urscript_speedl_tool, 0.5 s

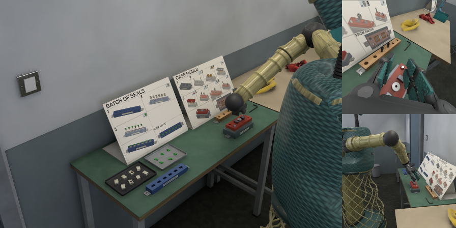R 360 939 1675, 29 57 77, 94 1 -35, 34. Base. Camera 1058, 0 50 86, 100 0 0

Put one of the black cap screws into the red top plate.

speedl(in_tool([0.056, -0.030, 0.081, 0.55, 0.02, -0.38]), a=5)
rq_move(178)
set_base([0.000, 0.000, 0.000])
